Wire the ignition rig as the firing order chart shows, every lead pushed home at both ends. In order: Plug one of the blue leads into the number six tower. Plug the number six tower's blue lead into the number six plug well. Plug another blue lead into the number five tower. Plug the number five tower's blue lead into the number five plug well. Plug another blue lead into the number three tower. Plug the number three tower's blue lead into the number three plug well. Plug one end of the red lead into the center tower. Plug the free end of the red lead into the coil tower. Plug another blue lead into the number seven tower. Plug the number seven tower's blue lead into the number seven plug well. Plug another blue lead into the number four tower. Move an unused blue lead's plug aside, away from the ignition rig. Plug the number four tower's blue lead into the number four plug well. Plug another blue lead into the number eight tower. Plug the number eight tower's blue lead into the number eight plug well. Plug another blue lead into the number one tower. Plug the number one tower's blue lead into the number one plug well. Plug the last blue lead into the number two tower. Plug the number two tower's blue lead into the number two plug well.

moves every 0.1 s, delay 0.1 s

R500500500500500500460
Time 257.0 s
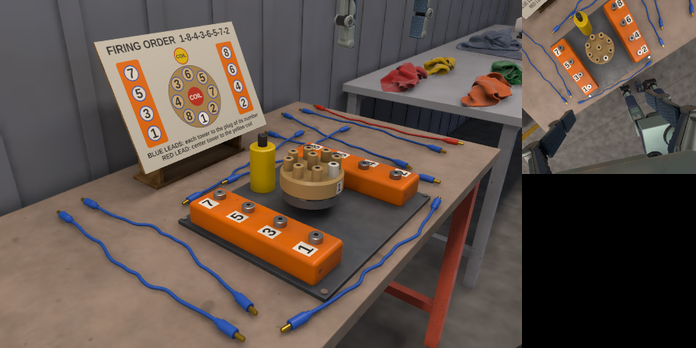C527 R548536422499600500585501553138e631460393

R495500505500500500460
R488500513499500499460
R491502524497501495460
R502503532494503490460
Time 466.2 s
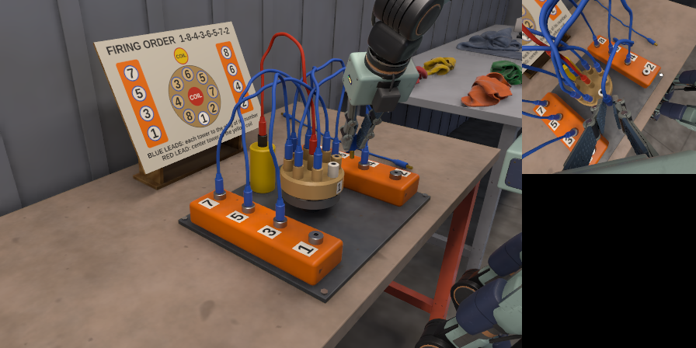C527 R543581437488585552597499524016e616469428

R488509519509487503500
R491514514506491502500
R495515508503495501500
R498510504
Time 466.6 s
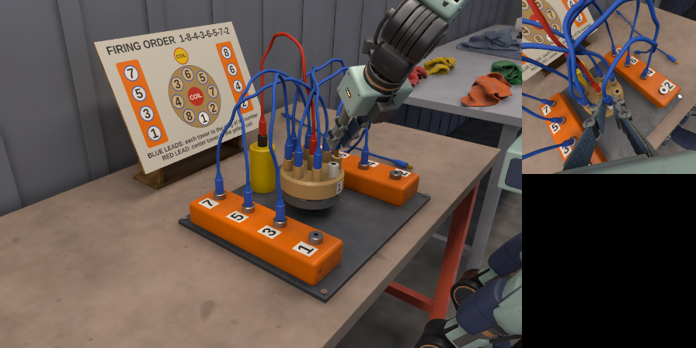C527 R539585443478579557593499537016e615470426

hold
R501500500500500500500
hold
hold
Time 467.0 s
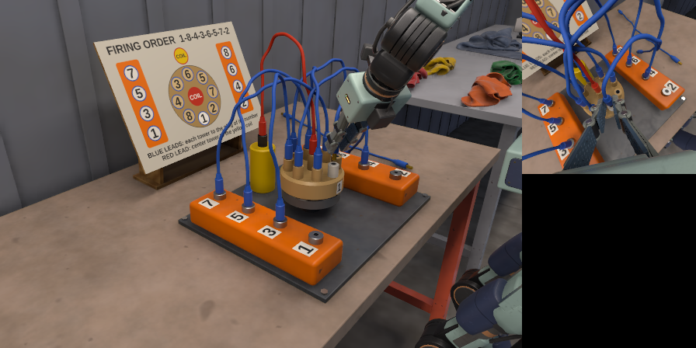C527 R538587443477579557592500538016e614471425

R500501500
R500502500500499501500
R501503500499498502500
R501503500499498502500
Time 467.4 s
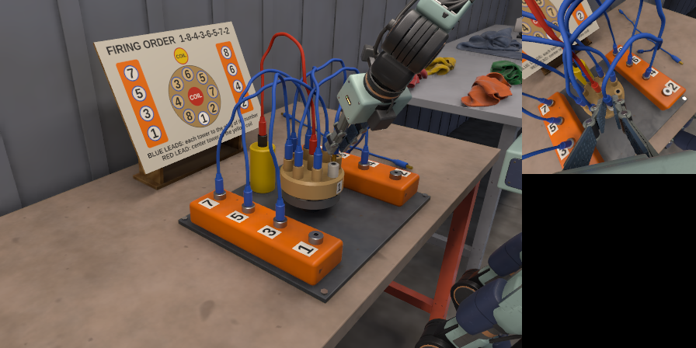C527 R538588443476579557592501539016e614471425

R501503501
R500505500500500501500
R500507500
R500507500
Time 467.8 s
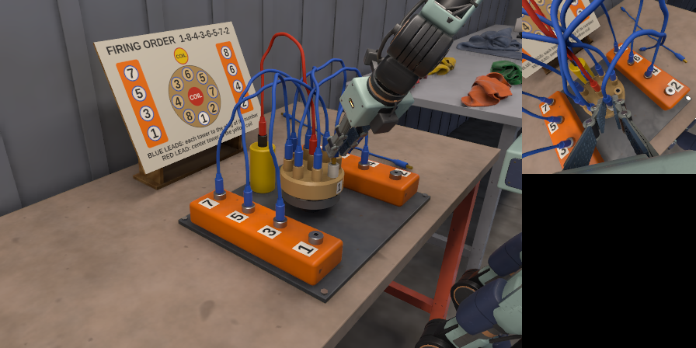C527 R539590444473579556592503540016e614471424

hold
hold
hold
R500506500
R501511500
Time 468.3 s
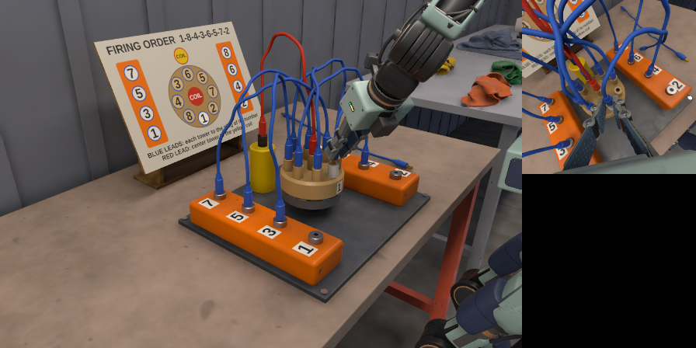C527 R539591444473578556592503540016e614472424

R501514501499500499500
R501514501498500498500
R501517501497500498500
R502517501497500498500
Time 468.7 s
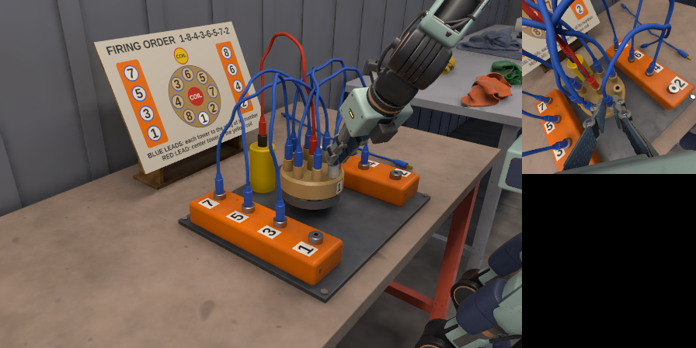C527 R539594444473578556592503540016e612473423

hold
hold
R501511501498500498500
R501506501
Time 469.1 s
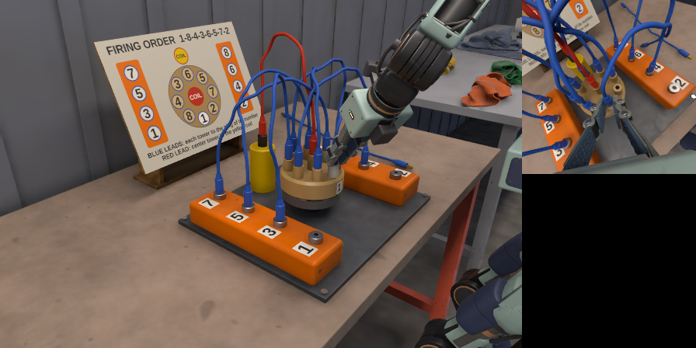C527 R539594444473579555591503540016e612473423

R501500501499500499500
R500496500500500499500
R500495500501500500500
hold
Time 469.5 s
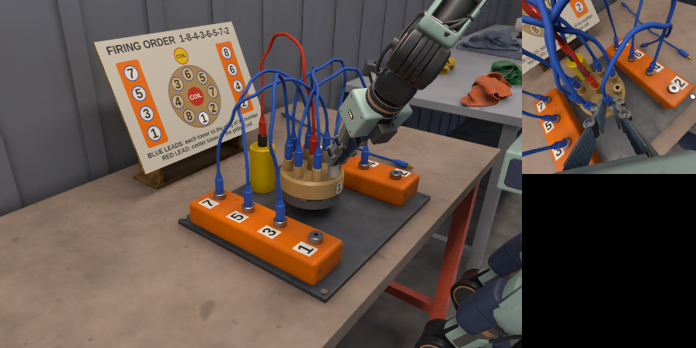C527 R539594444473579555591503541016e612473423

hold
R501495500501500500510
hold
hold
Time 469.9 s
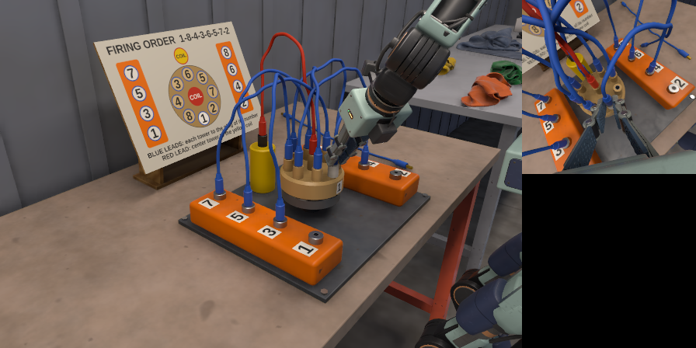C527 R538594444473579555591502541018e612473423

hold
R500501498500501500500
R505495492500503500500
R509489484500506499500
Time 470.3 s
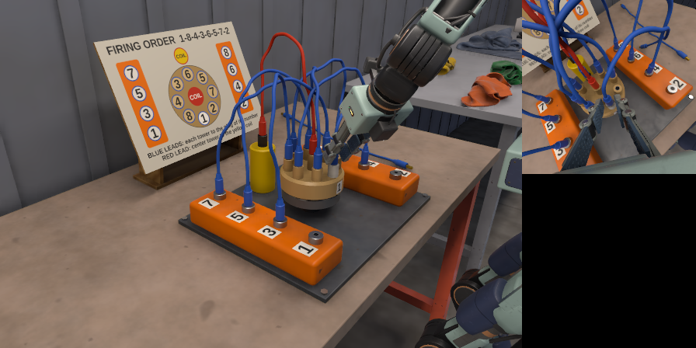C527 R539593443474579556592503539026e613472423

R511485481499511497500
R510483483498516496506
R509484486498518495500
R508486488497518495500
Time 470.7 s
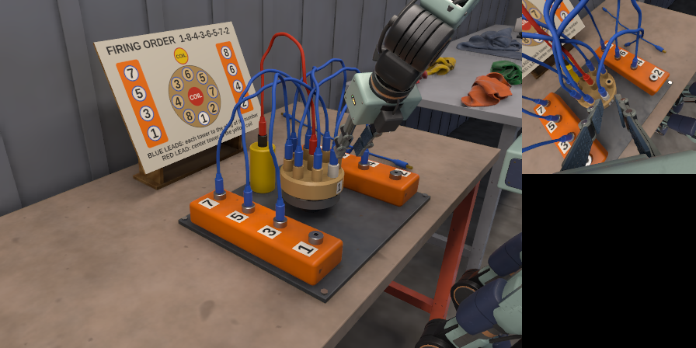C527 R544585435490581558598498519032e613473423

R507487490497518495500
R506486492497518496500
R505487494497518496500
R506487495497518496500
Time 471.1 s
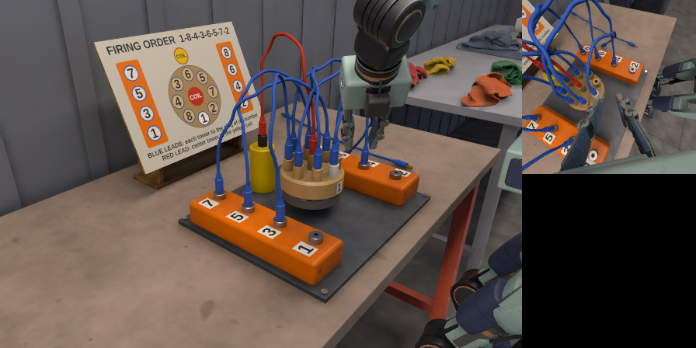C527 R547579431511584553599492492032e609475423

R506488497496519497500
R506488499496519497500
R507487502496518498500
R508487504496518498500
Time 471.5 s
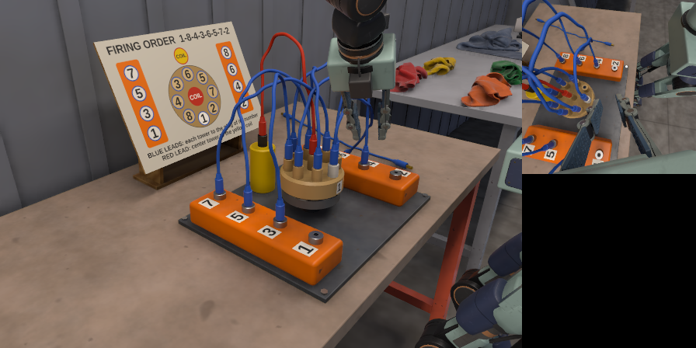C527 R550573431528586543593487466032e606476425

R510487508496519499500
R510488511496519500500
R512488515496518501500
R513488518496518501500
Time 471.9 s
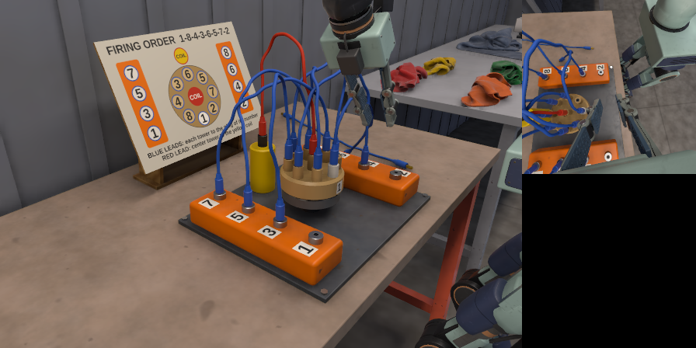C527 R554568435538588528580484443032e607473431

R513488522497518502500
R514488525498518503500
R516488529499519503500
R517489534499519504500
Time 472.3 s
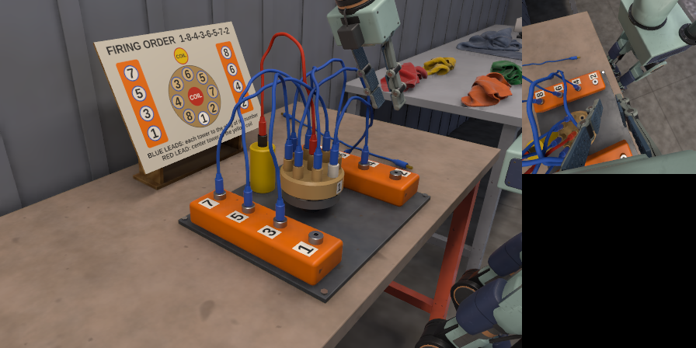C527 R559563444540590515565484425032e612469437

R518489537500518504500
R518489539501517505500
R517491541502518505500
R516494541502518504500
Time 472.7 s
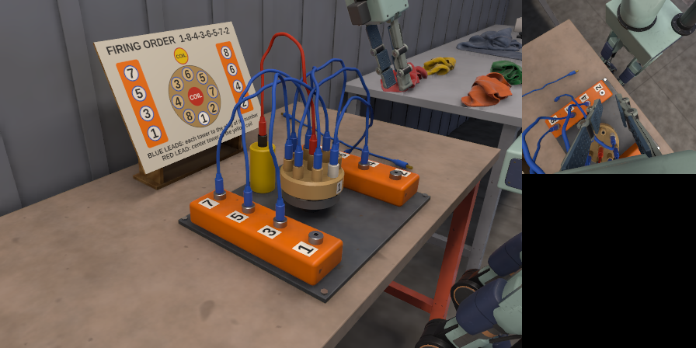C527 R567558461536593504543487410032e622464445

R514497538502518504500
R512500536501518504500
R510503534501518504500
R507505532501518504500
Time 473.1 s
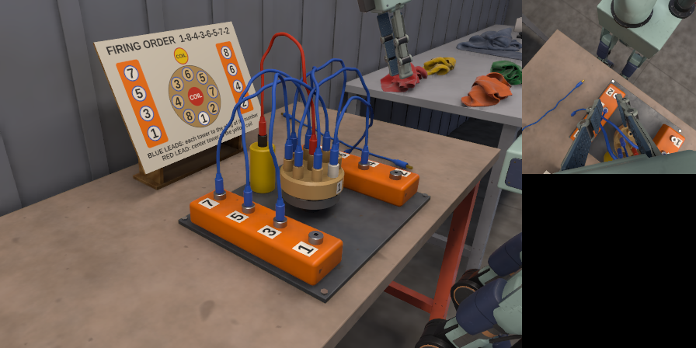C527 R573558480529596495513491401032e629462452

R505507530500518504500
R504510529500518504500
R502513527500517504500
R501514526500518504500
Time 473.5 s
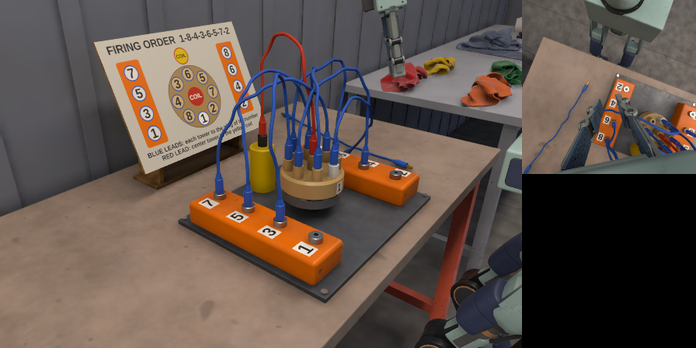C527 R574562492521597487487490401032e627462455

R500515524500518505500
R499517523500518505500
R498519521499518506500
R496521520499518506500
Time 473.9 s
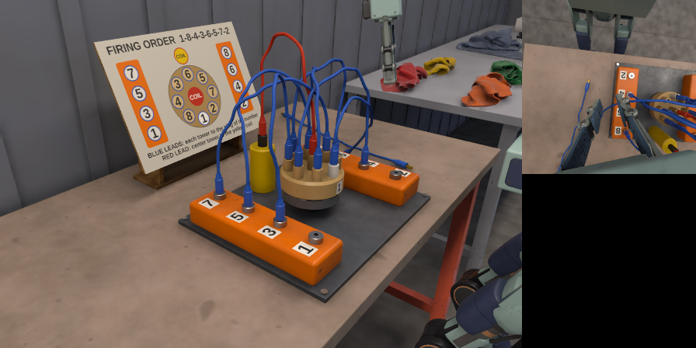C527 R574569502509598481461486409032e623464459

R496522519500517506500
R495524518500517506500
R494526517500518506500
R492526517500518507500
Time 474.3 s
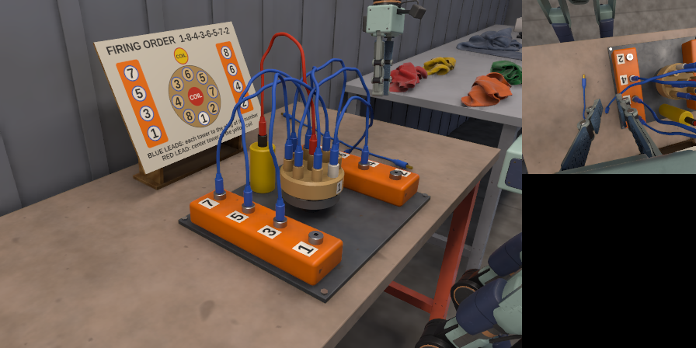C527 R572578510497598480442482420032e619466462

R492526515501517507500
R492527515501517507500
R492528514501518507500
R492530514501518507500e487509509
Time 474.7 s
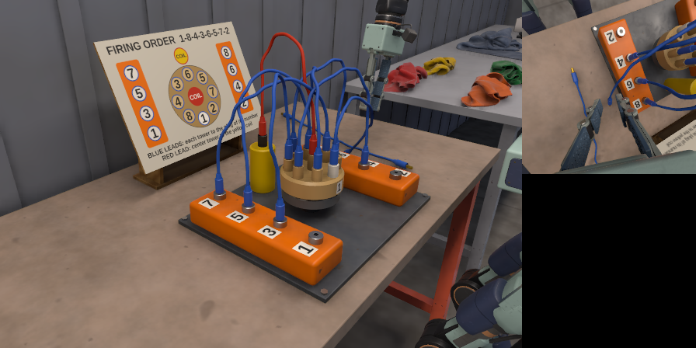C527 R568592517480597483423474441032e612470468

R491530513502517507500
R490532512503517507500
R489533509503516507500
R489535506503515506500
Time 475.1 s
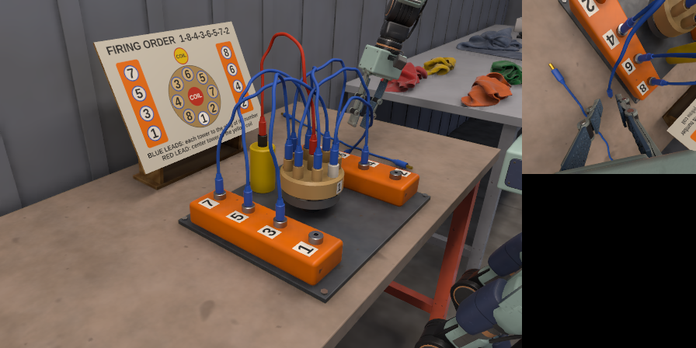C527 R563606522467594492414467461032e606475473

R490528501503510504500
R493520497502506502500
R496510497
hold
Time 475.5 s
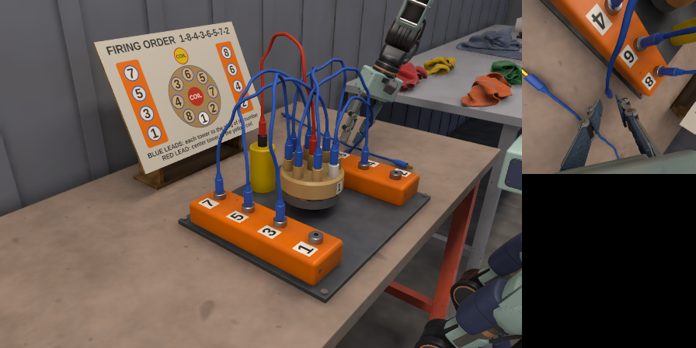C527 R560615522464593498411465470032e603478477

hold
hold
hold
R497505498
R494511497499501500500
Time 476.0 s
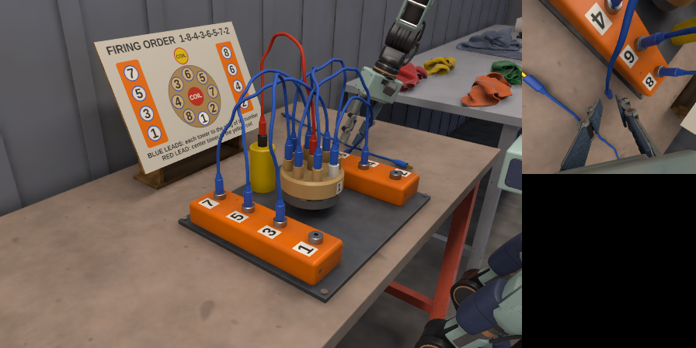C527 R560616522463593498411465470032e602478477

R493514497
R494513498500501500500
R496511499
R496509499
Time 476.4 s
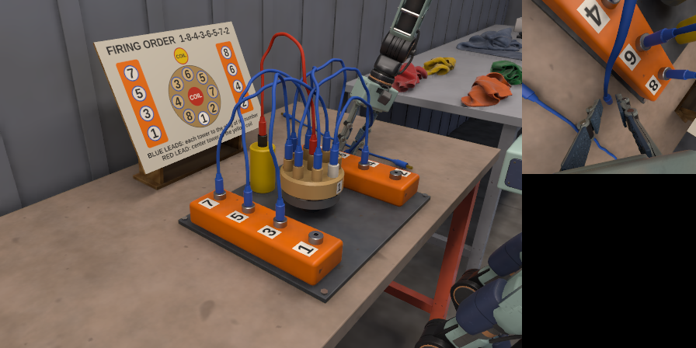C527 R557622521464593498411465471032e598482479

R498506499
hold
R500500500
R500499500500500500468
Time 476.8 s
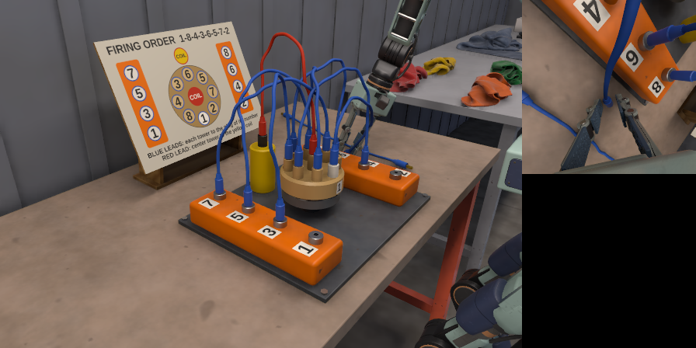C527 R557623521464593498411465471032e598483480

hold
R500500500
hold
hold
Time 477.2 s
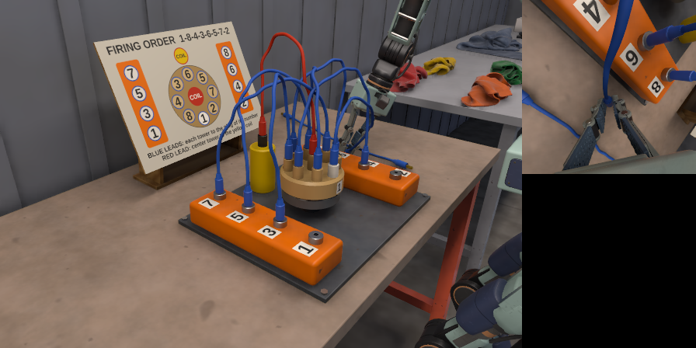C527 R557623521464593498411465471016e598483480

hold
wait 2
R503489500500497500500
R508476499500494500500
R513463495499490500500
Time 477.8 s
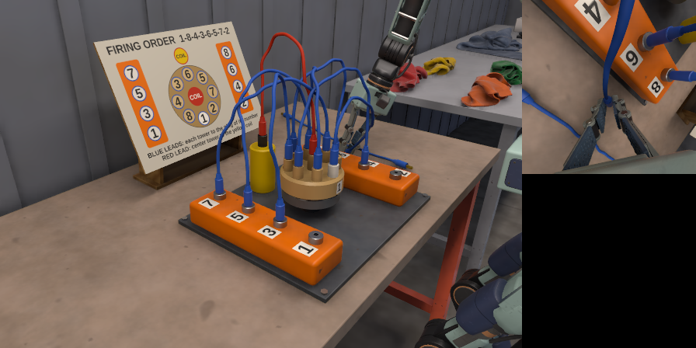C527 R558620521464593497412465469016e601480478

R516455491499485500500
R517453489500482500500
R516454487500482500500
R514456486500481499500
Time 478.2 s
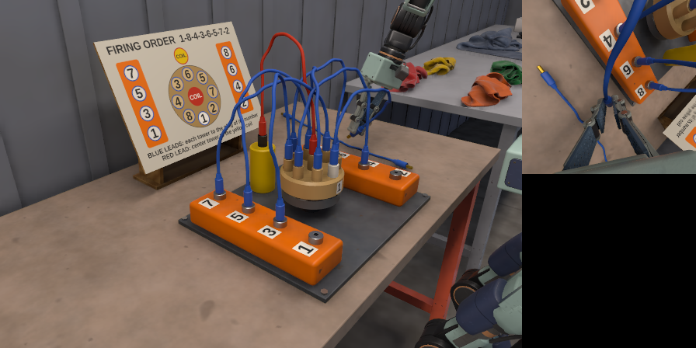C527 R564603518464593491420464453016e611471472

R513457485500481499500
R511457485500481500500
R507457484500481500500
R503456485501480499500
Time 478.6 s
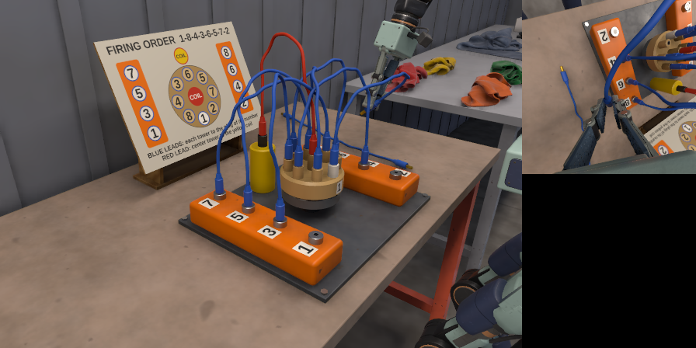C527 R570584511468593482435465432016e626464465

R498456485502480498500
R493455486502481498500
R489454486503481498500
R485454486503481499500
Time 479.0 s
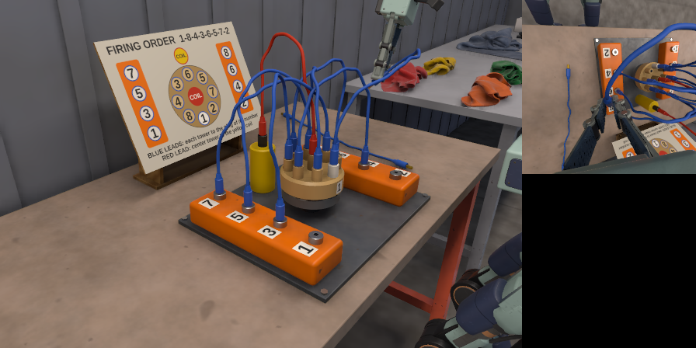C527 R569562504477595477460470414016e638460459

R481453486504482499500
R476454486505482499500
R474457485505482499500
R471460482505482499500
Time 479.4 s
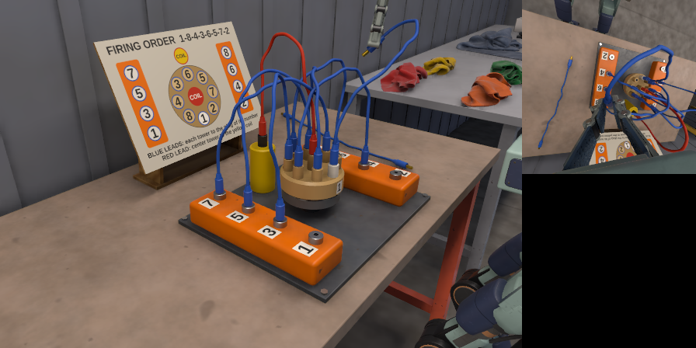C527 R562544499484596479481476405016e639460458

R470463479505482498500
R468468476506482498500
R466473473506482499500
R465478470505482499500
